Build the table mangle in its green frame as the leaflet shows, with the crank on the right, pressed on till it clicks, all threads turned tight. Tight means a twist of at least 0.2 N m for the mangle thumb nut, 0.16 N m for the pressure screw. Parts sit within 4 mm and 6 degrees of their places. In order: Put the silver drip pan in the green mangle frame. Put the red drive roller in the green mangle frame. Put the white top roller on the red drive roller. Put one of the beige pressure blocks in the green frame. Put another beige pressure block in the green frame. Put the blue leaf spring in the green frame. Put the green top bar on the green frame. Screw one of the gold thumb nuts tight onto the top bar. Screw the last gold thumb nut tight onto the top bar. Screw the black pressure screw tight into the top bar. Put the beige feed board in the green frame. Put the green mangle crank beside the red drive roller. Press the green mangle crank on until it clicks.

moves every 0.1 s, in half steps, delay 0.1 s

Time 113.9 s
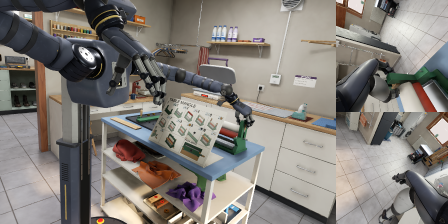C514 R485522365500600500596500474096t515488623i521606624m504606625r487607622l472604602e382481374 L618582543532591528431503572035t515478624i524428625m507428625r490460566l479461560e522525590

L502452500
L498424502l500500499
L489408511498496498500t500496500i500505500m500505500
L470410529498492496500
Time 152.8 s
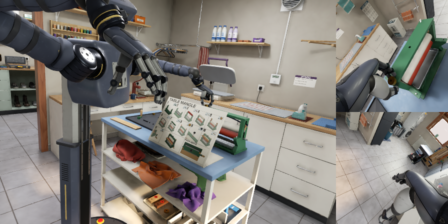C514 R485521365500600500596500474096t515488623i521606624m504606625r487607622l472604602e382481374 L570568586500600500402500479026t515472625i524433626m506430626r490460565l479461560e477513626

L513498544
L486498583
L468500567t499500500
L465500522t494494499
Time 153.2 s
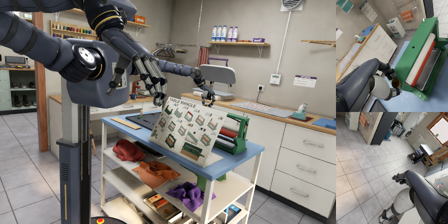C514 R485522364500600500596500473096t515488623i521606624m504606625r487607622l472604602e382481374 L571568595500600500402500479026t517476625i524434626m506434625r490460566l479461560e477513626

L485502454t499498499
L512500415
L531502425
L533500476i500505499e538506488
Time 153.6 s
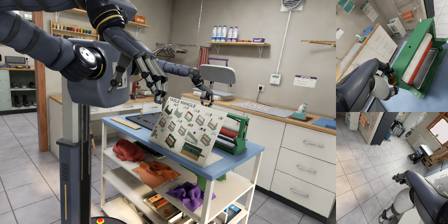C514 R485521365500600500596500474096t515488623i521606624m504606625r487607622l472604602e382481374 L570568586500600500402500479026t515472624i524433626m506430626r490460566l479461560e476513626

L513496544i500501499e492494503
L488498583e456488515
Re500504498 L468502567i500499500e448494516
L465500522t494494499
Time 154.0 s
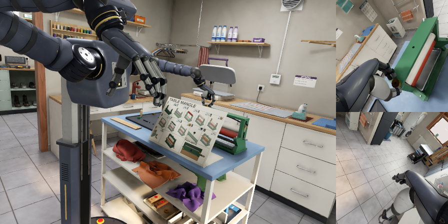C514 R485522364500600500596500473096t515488623i521606624m504606625r487607622l472604602e382481374 L571568595500600501402500479026t518476625i524435625m506434625r490460566l479461560e477513626

L486502452t499498500
L510502415
L531500427
L533500476i500505499
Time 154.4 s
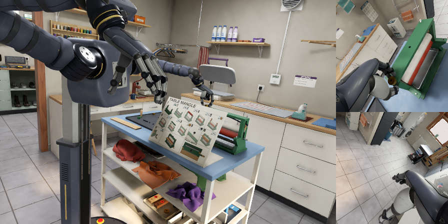C514 R485521365500600500596500474096t515488623i521606624m504606625r487607622l472604602e382481374 L570568586500600500402500479026t515472624i524432625m506430626r490460566l479461560e476513626

L513498544i500501500
L488500583
L468500567
L465500522t493494499
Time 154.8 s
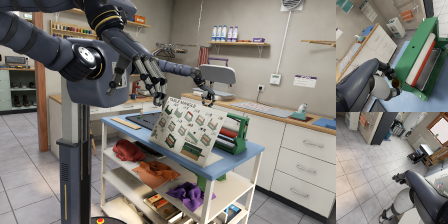C514 R485522364500600500596500473096t515488623i521606624m504606625r487607622l472604602e382481374 L571568594500600500402500479027t518476625i524434625m506434625r490460566l479461560e477513626

L486502452t498498499
L512500415
L531500427t501500500
L533500476i500505499
